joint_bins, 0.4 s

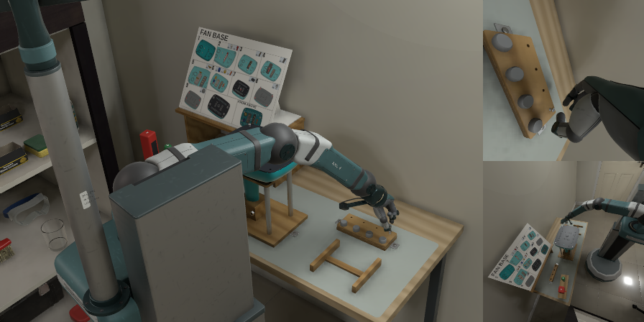R joints 100 87 50 6 -43, -72 -719 46, -43 -8 -90, 40 -91 -11, 9, tips 17 30 106, 18 64 108, 7 44 74. Torso joints 716. Base. Camera -866 448 1194, 66 -52 -54, -65 -76 -7

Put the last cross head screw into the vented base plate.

128 131 125 128 128 24 128 128 128 128 128 128 128 128 128 128 128 128 128
